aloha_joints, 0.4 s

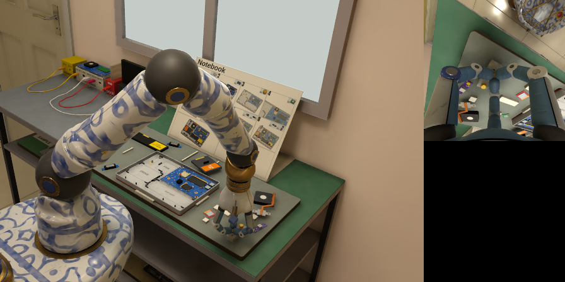R joints 69 38 41 119 -41 38 -91, 384 -231 38, 0 0 -100, 0 100 0, 6, tips 0 -10 132, 9 5 132, -10 6 132. Torso joints 519. Base. Camera -360 -677 812, 70 50 -50, 61 -79 7
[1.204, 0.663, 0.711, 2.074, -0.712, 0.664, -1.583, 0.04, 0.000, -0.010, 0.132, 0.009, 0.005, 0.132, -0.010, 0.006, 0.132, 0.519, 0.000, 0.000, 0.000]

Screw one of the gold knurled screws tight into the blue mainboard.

[1.217, 0.648, 0.727, 2.072, -0.693, 0.680, -1.597, 0.00, 0.000, -0.003, 0.128, -0.001, 0.000, 0.125, 0.001, 0.000, 0.124, 0.519, 0.000, 0.000, 0.000]
